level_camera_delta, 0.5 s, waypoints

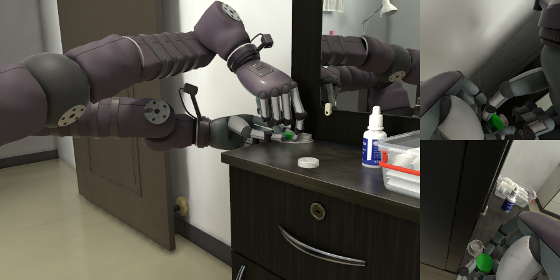R 142 151 722, 25 96 10, 50 -4 -87, 16, tips 16 18 140, 16 63 140, 7 36 66, -9 35 58, -22 34 53. L 138 156 729, 82 12 -56, -56 0 -83, 12, tips 15 -22 139, 15 -60 140, 7 -38 65, -9 -37 58, -23 -36 52. Camera 789, -1 21 98, 100 4 0

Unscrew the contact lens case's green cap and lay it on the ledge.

R499500499501491501501t500500500i500501500m500501500r500501499l500500500 L500500500500500500488t501482495i502519493m500500500r500500500l500500500
